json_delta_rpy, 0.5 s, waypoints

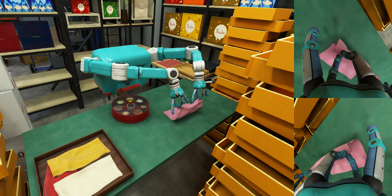R 591 86 108, 42 12 -90, -90 -8 -43, 0, tips 0 6 119, 75 0 122, 0 17 121, -76 0 122. L 585 279 106, 29 0 -96, 96 0 29, 0, tips 0 0 123, 75 0 122, 0 -8 127, -75 0 122. Base. Camera 1097 -560 648, -68 52 -52, 59 81 4

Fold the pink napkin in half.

{"right": {"position": {"x": 22.8, "y": 0.5, "z": -27.7}, "rotation": {"roll": -0.2, "pitch": -3.2, "yaw": -0.5}, "thumb": {"thumb_x": 0.0, "thumb_y": 18.2, "thumb_z": -16.2}, "index": {"index_x": -0.3, "index_y": 0.0, "index_z": 0.1}, "middle": {"middle_x": 0.0, "middle_y": -30.0, "middle_z": -21.3}}, "left": {"position": {"x": 22.0, "y": 0.3, "z": -28.8}, "rotation": {"roll": 0.3, "pitch": -2.4, "yaw": -0.6}, "thumb": {"thumb_x": 0.0, "thumb_y": -26.2, "thumb_z": -22.1}, "index": {"index_x": 0.8, "index_y": 0.0, "index_z": -0.4}, "middle": {"middle_x": 0.0, "middle_y": 44.9, "middle_z": -42.9}, "ring": {"ring_x": -0.4, "ring_y": 0.0, "ring_z": -0.2}}}
